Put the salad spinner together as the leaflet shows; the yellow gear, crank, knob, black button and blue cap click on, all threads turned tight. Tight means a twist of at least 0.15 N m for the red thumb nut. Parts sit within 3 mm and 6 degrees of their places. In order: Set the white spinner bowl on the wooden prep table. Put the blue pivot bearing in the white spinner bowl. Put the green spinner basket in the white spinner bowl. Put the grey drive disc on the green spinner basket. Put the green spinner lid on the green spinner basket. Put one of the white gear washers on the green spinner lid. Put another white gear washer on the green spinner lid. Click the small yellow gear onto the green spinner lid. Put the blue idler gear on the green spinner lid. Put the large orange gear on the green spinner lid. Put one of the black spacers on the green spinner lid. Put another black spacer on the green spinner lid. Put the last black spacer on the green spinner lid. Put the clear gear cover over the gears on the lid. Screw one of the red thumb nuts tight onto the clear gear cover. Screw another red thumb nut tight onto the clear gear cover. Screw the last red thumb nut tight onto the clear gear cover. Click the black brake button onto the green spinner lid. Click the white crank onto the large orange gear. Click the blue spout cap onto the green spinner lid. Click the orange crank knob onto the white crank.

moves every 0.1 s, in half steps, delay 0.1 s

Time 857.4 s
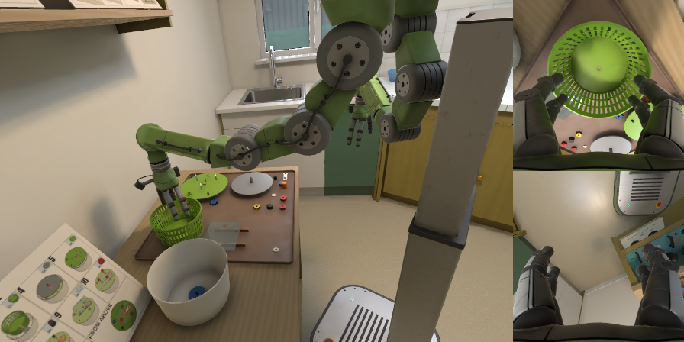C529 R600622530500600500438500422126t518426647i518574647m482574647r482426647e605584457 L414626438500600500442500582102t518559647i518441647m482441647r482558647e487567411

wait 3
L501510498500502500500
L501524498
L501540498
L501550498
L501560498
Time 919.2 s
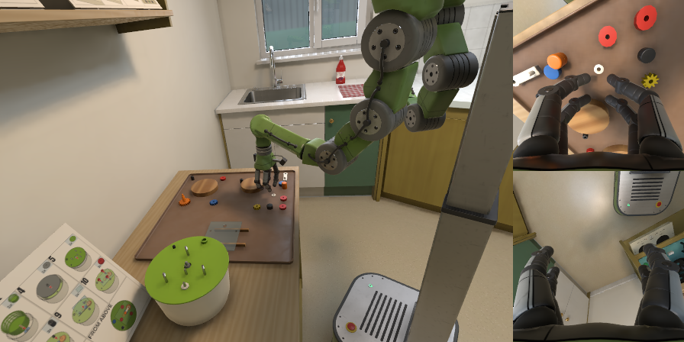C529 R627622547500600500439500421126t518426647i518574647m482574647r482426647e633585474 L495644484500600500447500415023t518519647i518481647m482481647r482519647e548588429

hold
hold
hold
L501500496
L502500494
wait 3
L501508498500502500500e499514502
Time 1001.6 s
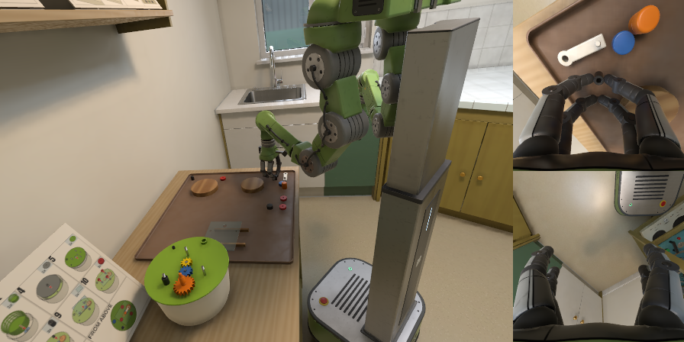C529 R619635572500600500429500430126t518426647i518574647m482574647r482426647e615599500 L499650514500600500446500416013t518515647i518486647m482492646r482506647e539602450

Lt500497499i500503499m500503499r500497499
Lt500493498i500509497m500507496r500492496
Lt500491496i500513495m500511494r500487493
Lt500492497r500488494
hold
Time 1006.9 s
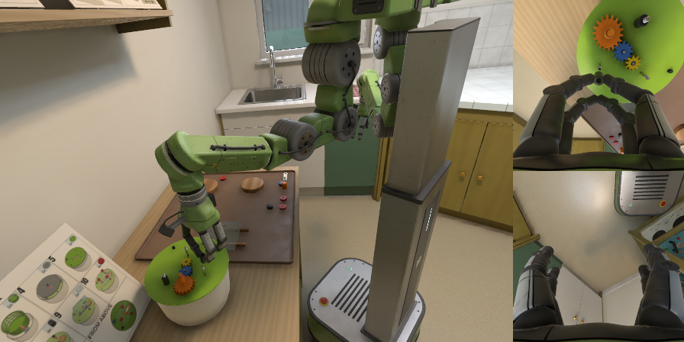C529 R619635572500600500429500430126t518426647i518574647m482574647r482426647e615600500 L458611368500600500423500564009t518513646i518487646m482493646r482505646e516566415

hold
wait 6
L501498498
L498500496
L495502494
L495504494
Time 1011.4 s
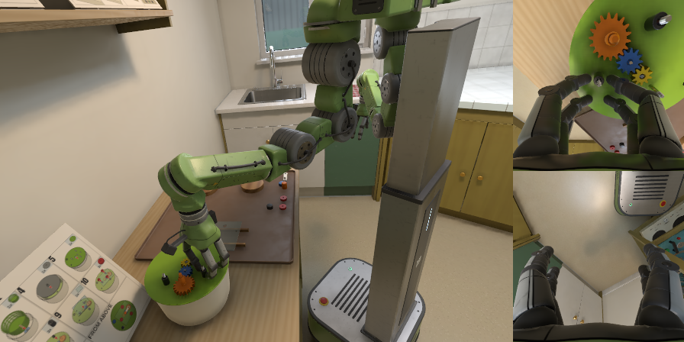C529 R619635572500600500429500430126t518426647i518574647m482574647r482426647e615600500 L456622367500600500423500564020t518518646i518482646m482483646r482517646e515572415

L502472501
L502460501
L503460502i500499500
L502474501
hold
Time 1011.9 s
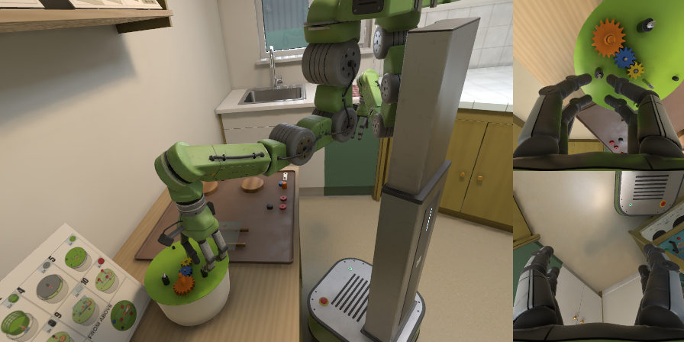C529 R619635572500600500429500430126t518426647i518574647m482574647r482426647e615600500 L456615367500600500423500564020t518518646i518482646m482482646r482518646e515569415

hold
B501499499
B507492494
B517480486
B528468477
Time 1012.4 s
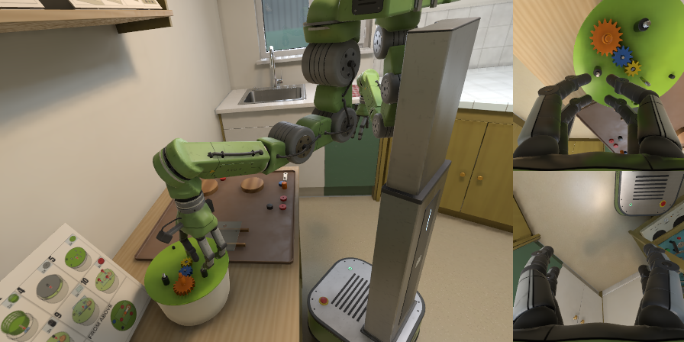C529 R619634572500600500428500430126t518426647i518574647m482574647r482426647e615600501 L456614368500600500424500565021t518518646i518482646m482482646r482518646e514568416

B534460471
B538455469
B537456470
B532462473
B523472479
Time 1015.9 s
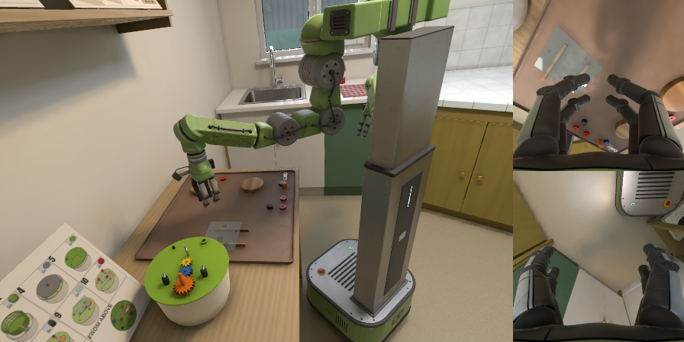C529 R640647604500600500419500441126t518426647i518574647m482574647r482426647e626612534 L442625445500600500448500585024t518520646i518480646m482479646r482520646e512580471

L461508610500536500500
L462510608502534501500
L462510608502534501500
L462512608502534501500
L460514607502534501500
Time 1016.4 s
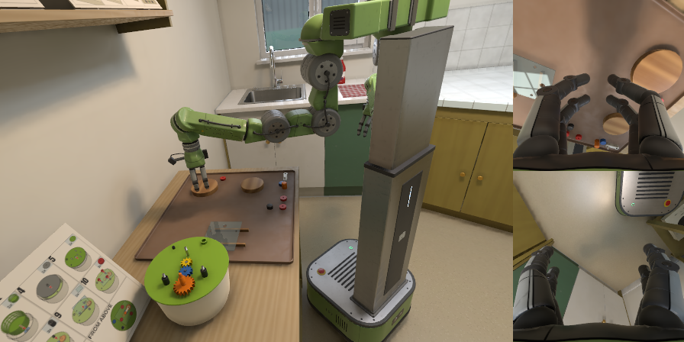C529 R640648604500600500420500441126t518426647i518574647m482574647r482426647e626612534 L431627474501600499476501597024t518520646i518480646m482479646r482520646e506580480

L460514607502534501500
L460516607502534501500
L461518605502534504500
L461522605502534504500
L462524604502534504500
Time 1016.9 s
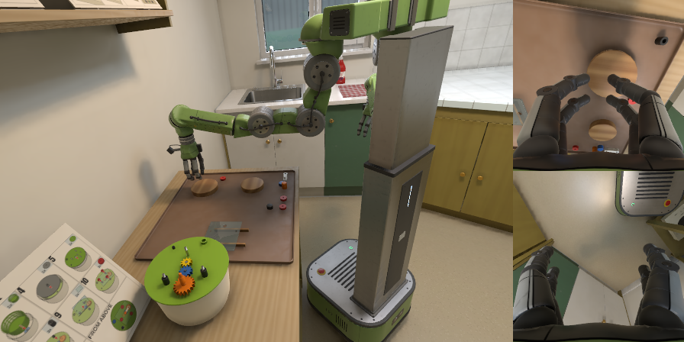C529 R640648605500600500420500441126t518426647i518574647m482574647r482426647e626612534 L420632502501600499507501600024t518520646i518480646m482479646r482520646e495578491

L467524594502530501500
L472526581502524501500
L476526564
L483528547502504504500
L489522526
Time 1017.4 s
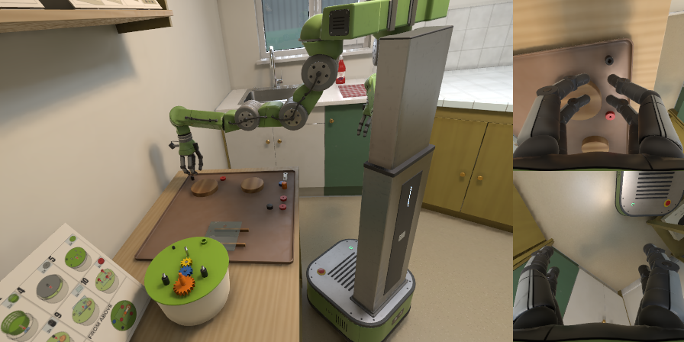C529 R640648605500600500420500441126t518426647i518574647m482574647r482426647e626612534 L411639525502600499530501595024t518520646i518480646m482479646r482520646e484575503

L496516509
L499506502
hold
hold
hold
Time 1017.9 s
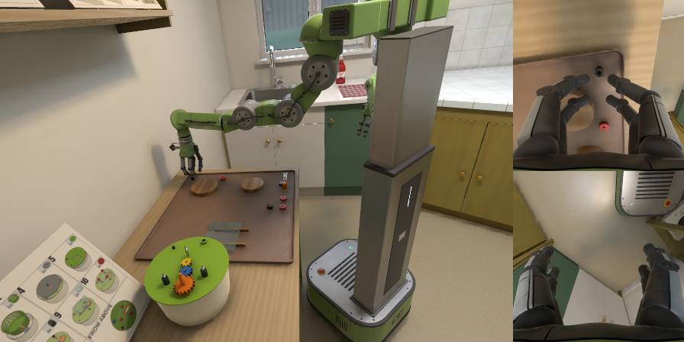C529 R640648604500600500419500441126t518426647i518574647m482574647r482426647e626612534 L409643529500600500530500595024t518520646i518480646m482479646r482520646e483575505

hold
hold
hold
L502498497
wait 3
L503506500
L504516501
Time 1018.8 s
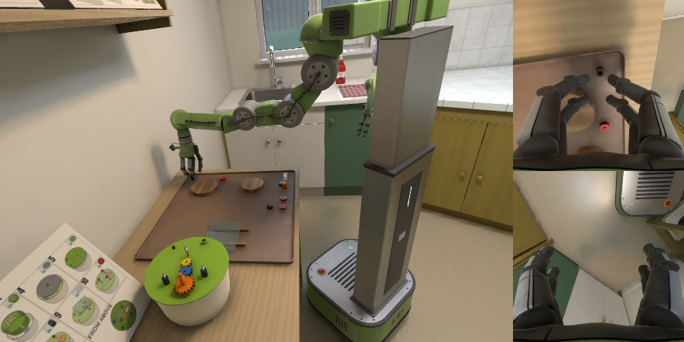C529 R640648605500600500419500441126t518426647i518574647m482574647r482426647e626612534 L409643528500600500530500595024t518520646i518480646m482479646r482520646e483575505

L504526501
L503530500
L503524500
L503514500
hold
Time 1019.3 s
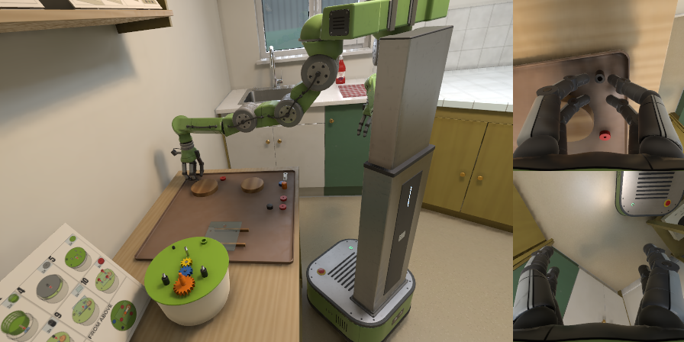C529 R640648605500600500420500441126t518426647i518574647m482574647r482426647e626612534 L409650529500600500530500595024t518520646i518480646m482479646r482520646e483577505

hold
hold
Lt500498500i500502500m500502500r500498500
Lt500495500i500504500m500504500r500495500
L503498500501500498500
Lt500495500i500504500m500504500r500495500
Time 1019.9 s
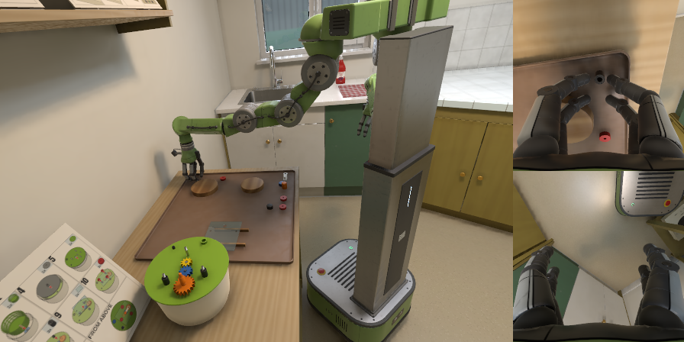C529 R640648604500600500419500441126t518426647i518574647m482574647r482426647e626612534 L410650529500600500530500595021t518518646i518481646m482481646r482519646e483578505

L501498498t500495500i500504500m500504500r500495500
Lt500495500i500504500m500504500r500495500
Lt500498500i500501500m500504500r500495500
Lt500501500i500499500m500504500r500495500
Lm500504501r500495500
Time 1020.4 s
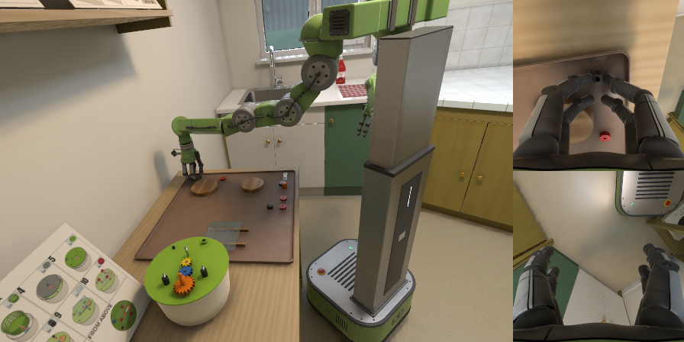C529 R640648605500600500419500441126t518426647i518574647m482574647r482426647e626612534 L409650529501600500530500595012t518512647i518485647m482487646r482511647e482577505

Lm500504501r500495500
Lm500505500r500495500
Lm500506500r500497500
Lt500495498i500506498m500506497r500495497
Lt500497500i500503500m500504499r500498499
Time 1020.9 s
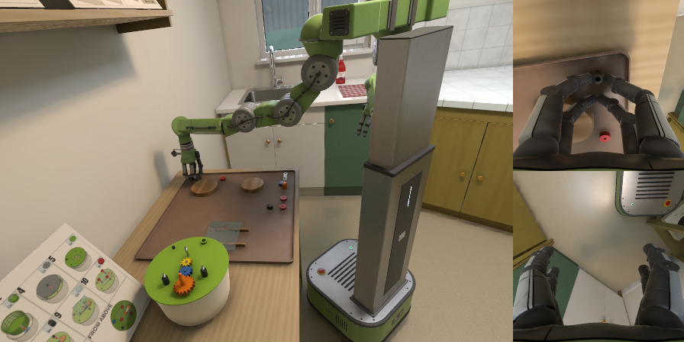C529 R640648605500600500420500441126t518426647i518574647m482574647r482426647e626612534 L409650529501600500530500595014t518514647i518484647m482492647r482506647e482577505

Lt500499500i500501500m500502499
Lt500497499i500505498m500507497r500493498
Lt500493497i500511496m500513495r500488495
Li500512496m500514494r500487494
Lt500492497i500511496m500514494r500487494
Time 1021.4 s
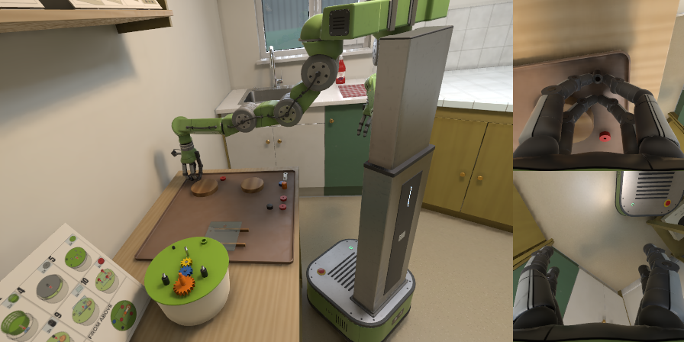C529 R640648605500600500420500441126t518426647i518574647m482574647r482426647e626612534 L409650529501600500530500595010t518512647i518486646m482493647r482505647e482577505

hold
hold
L503486500499500502500
L504474495
L506462477500496500500t500495498i500507498m500510496r500490496
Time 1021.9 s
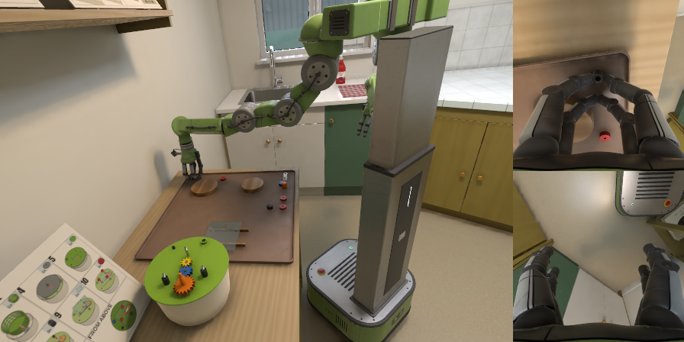C529 R640648605500600500420500441126t518426647i518574647m482574647r482426647e626612534 L409650529500600500530500595009t518511646i518486646m482494647r482505647e482577505

L512458457500490500500t500497498i500504498m500507497r500493497
L516456433500476500500i500505498m500508497
L520454418500464500500t500495498i500506498m500509496r500491496
L522456405498454499500i500508497m500511495r500490495
L521458399500450497500t500494498i500509497m500512495r500489495
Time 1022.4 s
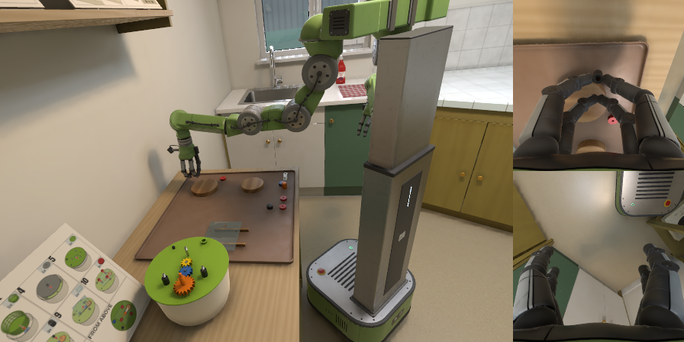C529 R640648605500600500420500441126t518426647i518574647m482574647r482426647e626612534 L412639516499600500515500599010t518512646i518486646m482494647r482505647e488579498

L520460396500450497500t500493497i500510496m500513494r500488494
L522462395498450499500t500492497i500511496m500514494r500487494
L523464396498450499500
L524464394498448499500
L523464393498448499500
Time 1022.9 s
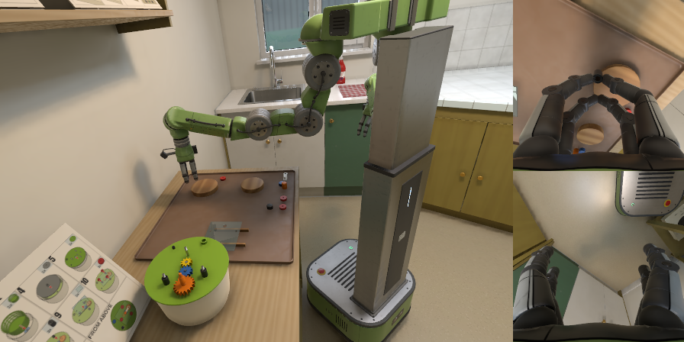C529 R640648604500600500419500441126t518426647i518574647m482574647r482426647e626612534 L417630490499600500471500596009t518511646i518486646m482494647r482505647e494579486

L524466392500448497500
L523468393500450497500
L523470393498450499500
L523470393498450499500i500505498m500514493
L523472396500450500500t500503503i500496503m500502500r500499500
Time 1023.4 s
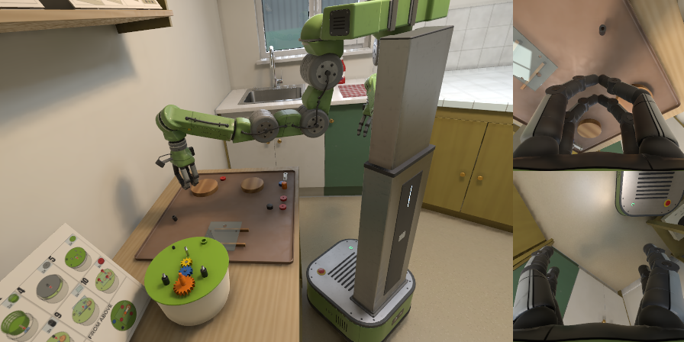C529 R640648604500600500419500441126t518426647i518574647m482574647r482426647e626612534 L423621463500600500432500573000t518506644i518493644m482494647r482505647e497577475

L515480432500468500500t500500503i500499503
Lt500499501i500500502m500502499
Lt500496500i500504501
Lt500499500i500503500r500497499
L502498501500500500500t500496498i500505497m500509496r500492496
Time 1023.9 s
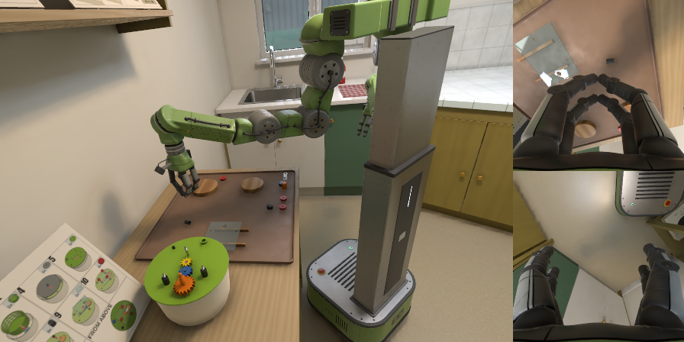C529 R640647604500600500419500441126t518426647i518574647m482574647r482426647e626612534 L426618448500600500417500555000t518506647i518492647m482493648r482506648e497575469

L501500498500498500500i500506497r500491496
L497506500503490500500t500501499i500500498m500502498r500498498
L492512501503480500500t500510500i500492500m500492499r500509499
L488516503504464498500t500514500i500487500m500486499r500514499
L485518504507450497500i500488501r500513500
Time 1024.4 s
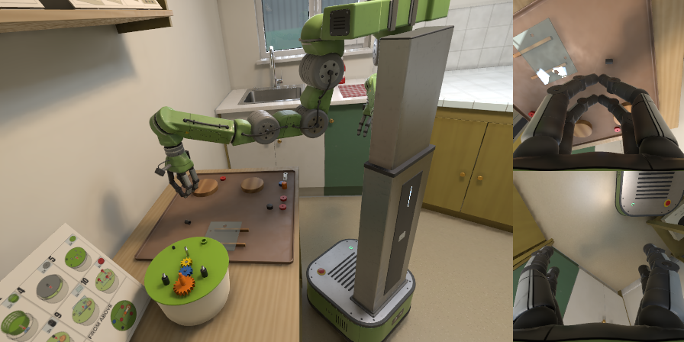C529 R640647604500600500420500441126t518426647i518574647m482574647r482426647e626612534 L425619449501600501413500549001t518508646i518491646m482492647r482507646e496576468

L482524504510438497500t500506500
L482528504511428498500
L483530503512424501500
L485532504510424503500
L485532504512422504500
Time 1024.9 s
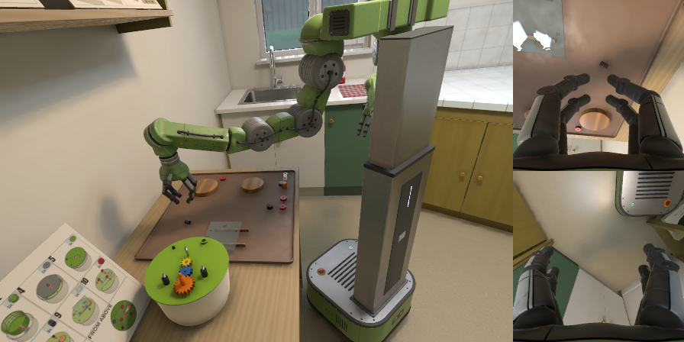C529 R639647604500600500420500441126t518426647i518574647m482574647r482426647e626612534 L419626450500600510400500495024t518520646i518480647m482480646r482520647e491581466

L488534503511422505500
L490534503510424507500
L492534504510426507500
L493530503509432509500
L496528502506440509500
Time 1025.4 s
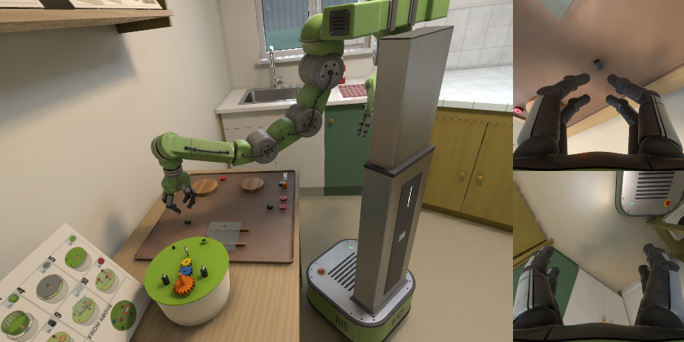C529 R640648604500600500419500441126t518426647i518574647m482574647r482426647e626612534 L415635451487598515426500433024t518520646i518480647m482480646r482520647e494593465

L499524502505452506500
L500520503504466505500
L502518501500482503500
L502514501
L501506498
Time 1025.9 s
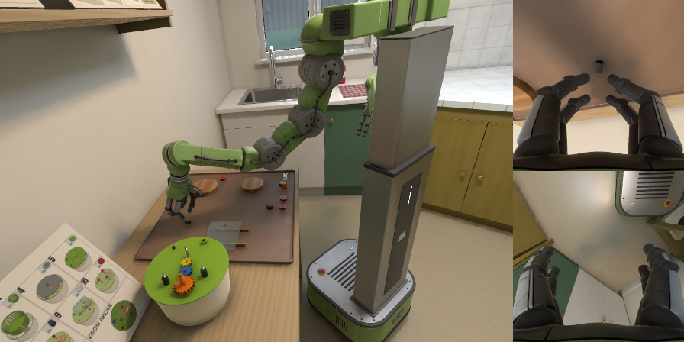C529 R640648604500600500419500441126t518426647i518574647m482574647r482426647e626612534 L414642451477597512456500410024t518520646i518480647m482480646r482520647e499600467

hold
hold
hold
hold
L504508501500502500500
L506518499500504500500
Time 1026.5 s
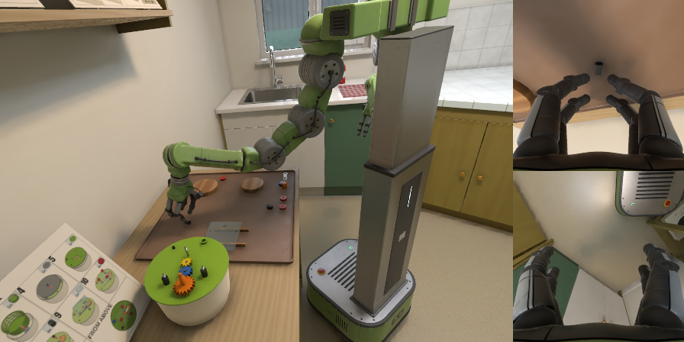C529 R640648604500600500419500441126t518426647i518574647m482574647r482426647e626612534 L414643451477597511456500410024t518520646i518480647m482480646r482520647e499600468

L506526499502504501500
L504528498
L503524500500502500500
L503514500
L504506501
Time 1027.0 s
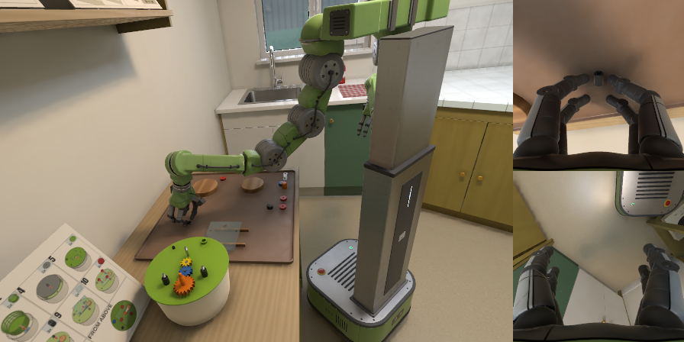C529 R640647604500600500420500441126t518426647i518574647m482574647r482426647e626612534 L414650451478597512453500412024t518520646i518480647m482480646r482520647e500602467

hold
hold
Lt500498500i500502500m500502500r500497500
Lt500496500i500505500m500504500r500495500
Lt500496500m500504500
Lt500496500i500505500m500504500r500495500
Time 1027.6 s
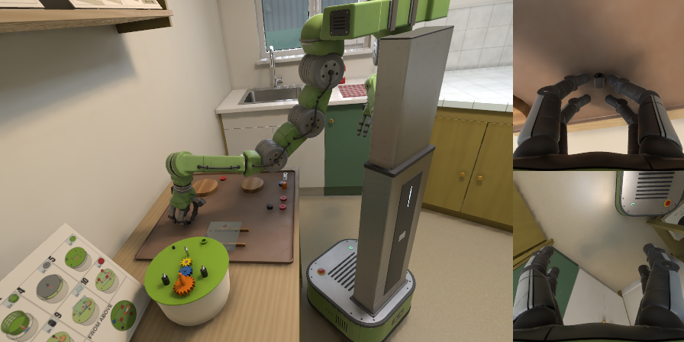C529 R640648604500600500419500441126t518426647i518574647m482574647r482426647e626612534 L415650451478597512453500412021t518518646i518481646m482481646r482518647e501602468

Lt500496500i500505500m500504500r500495500
Lt500496500i500505500m500504500r500495500
Lt500496500i500505500m500504500r500495500
Lt500501500i500500499m500504500r500495500
Li500500499m500504500r500495500
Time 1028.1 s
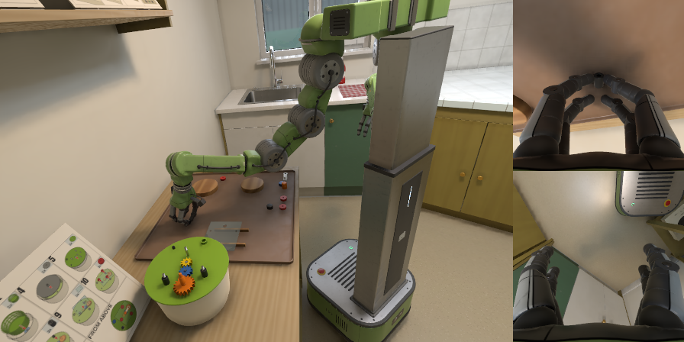C529 R640648604500600500420500441126t518426647i518574647m482574647r482426647e626612534 L415650451477597512453500412011t518513647i518486647m482487646r482511647e501602468

Lm500504501r500495500
Lm500504500r500496500
Lm500505500
Lt500498499i500503499m500504498r500496498
Lt500494498i500508497m500508496r500491496
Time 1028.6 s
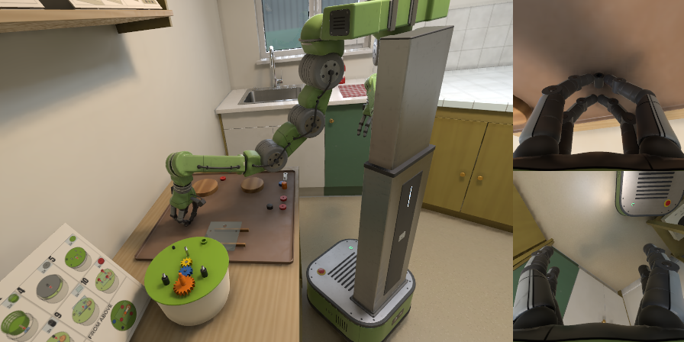C529 R640648604500600500419500441126t518426647i518574647m482574647r482426647e626612534 L415650451478597512453500412013t518515646i518486646m482492647r482506647e501602468

hold
Lm500508496r500492496
Li500508497r500492496
Lt500495498
Lr500491496
Lm500509496
L502494501t500494498i500509497
L502490501499498502500
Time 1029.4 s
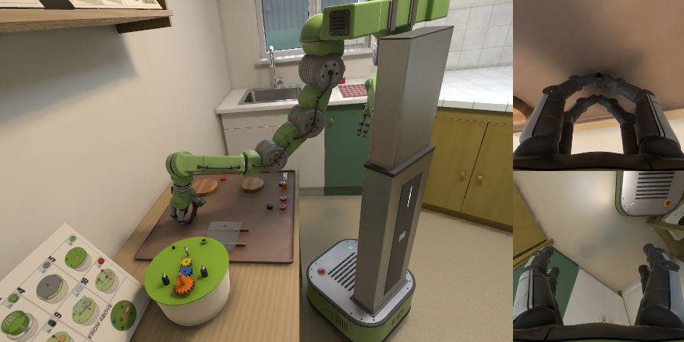C529 R640647604500600500420500441126t518426647i518574647m482574647r482426647e626612534 L415650451477597512453500412010t518513646i518487646m482493646r482504646e501602468

L501490498499490502500m500510496
L502492497500478500500r500490496
L501494496500460500500i500510496r500490495
L501496496500446500500
L501498491500432500500t500493497m500511495r500489495
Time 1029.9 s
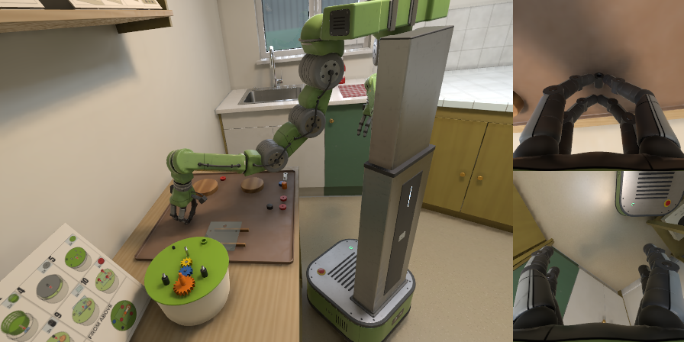C529 R640647604500600500419500441126t518426647i518574647m482574647r482426647e626612534 L414649450475597508468500405009t518513646i518487646m482493646r482504646e502603469

L503498490500422500500
L504496491500416500500i500511496
L504498491500416500500
L505500494500426500500
L505502494500438500500
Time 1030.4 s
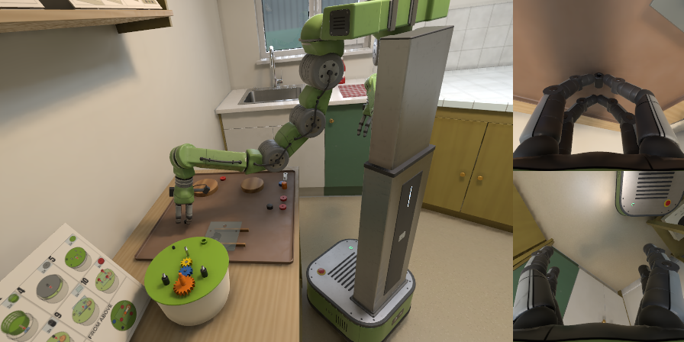C529 R640648604500600500420500441126t518426647i518574647m482574647r482426647e626612534 L414649448476597491535500406009t518513646i518488646m482493646r482504646e502605472

L504502495499452502500
L504504498499468502500
L506506499500484500500
L504504498500494500500t500495498i500508497m500509496r500491496
Lt500498499i500503499m500503499r500497499
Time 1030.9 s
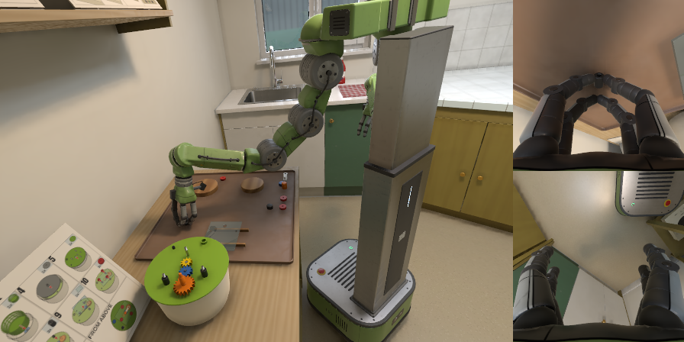C529 R640648604500600500420500441126t518426647i518574647m482574647r482426647e626612534 L415650446481597482567500426009t518513646i518488646m482493646r482504646e501605473

Lt500501500i500499500m500499500r500501500
Lt500501500m500499500r500501500
Lt500502500i500498500m500498500r500502500
Lt500502500i500497500m500498500r500502500
Lt500506500i500494500m500493500r500507500
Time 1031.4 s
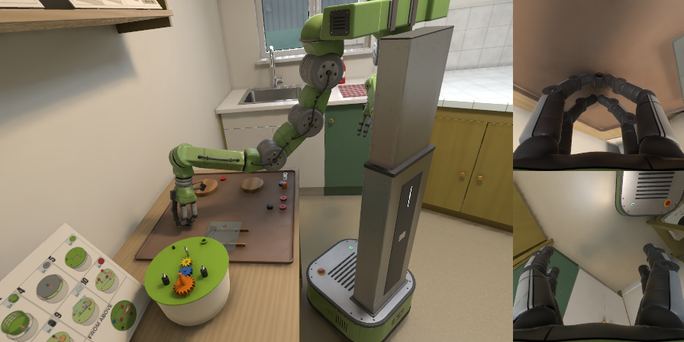C529 R640648604500600500420500441126t518426647i518574647m482574647r482426647e626612534 L415650446481596482568500426013t518515646i518486646m482491647r482506647e501605473

Lt500507500i500491500m500490500r500514500
Li500490500m500491500r500512500
Lt500503500i500494500
Li500497501
Lt500498500i500500501
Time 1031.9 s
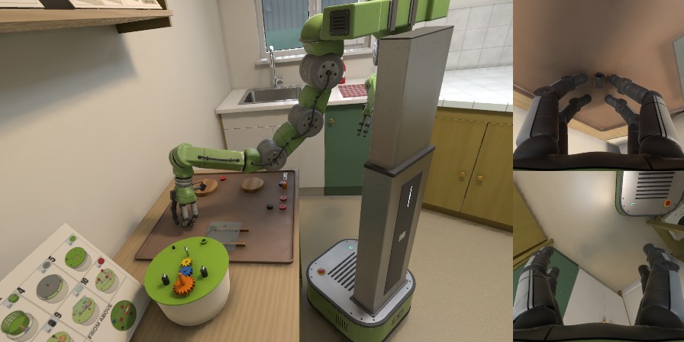C529 R640648604500600500420500441126t518426647i518574647m482574647r482426647e626612534 L415650446481596482568500426030t518522646i518476646m482481647r482519647e501605473

Lt500499500i500501500m500502499r500498499
Lt500495499i500506499m500507498r500493498
Lt500493498i500512497m500512496r500488496
Lt500493498
L503496502498500503500t500503501i500498501m500493502r500507502
L503494502494500508500m500490503
